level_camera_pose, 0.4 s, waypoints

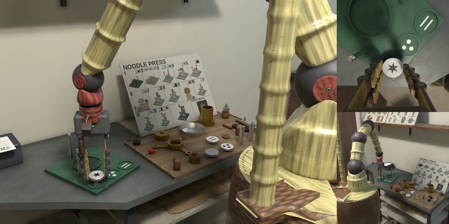R -205 514 874, 1 100 0, 100 -1 10, 45. Base. Camera 1372, 0 35 94, 100 -1 0
R449628468501600500600499510045 B500500500

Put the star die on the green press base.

R449629468501600500600499510036 B501500500
